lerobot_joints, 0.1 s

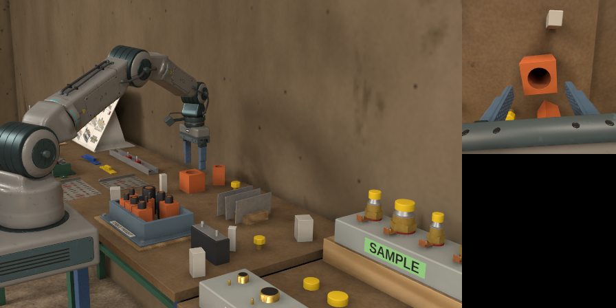R joints -25 62 7 54 -7 64 30, 667 317 91, 0 0 -100, -1 100 0, 78. Torso joints 575. Base. Camera -293 -1347 629, 53 81 -26, 84 -55 1
{"j1.pos": -24.6, "j2.pos": 61.9, "j3.pos": 7.1, "j4.pos": 54.0, "j5.pos": -7.3, "j6.pos": 64.4, "j7.pos": 30.4, "grip.pos": 71, "t1.pos": 574.6, "forward.pos": 0.0, "left.pos": 0.0, "turn_left.pos": 0.0}

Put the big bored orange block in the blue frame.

{"j1.pos": -24.7, "j2.pos": 62.6, "j3.pos": 7.0, "j4.pos": 53.8, "j5.pos": -7.3, "j6.pos": 63.8, "j7.pos": 30.4, "grip.pos": 71, "t1.pos": 574.5, "forward.pos": 0.0, "left.pos": 0.0, "turn_left.pos": 0.0}
